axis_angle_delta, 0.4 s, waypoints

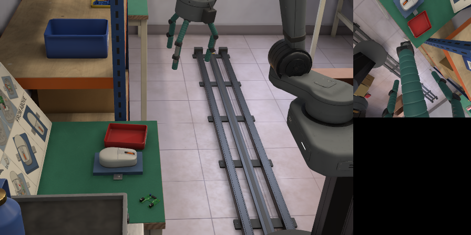R 470 -126 250, 13 -7 -99, 99 7 13, 123. Camera 610 1131 851, -8 -84 -54, -100 8 4

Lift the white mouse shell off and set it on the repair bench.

position: 7.2 6.1 -0.9; rotation: 0.23 -0.24 -0.94 22.4; gripper: 11.1
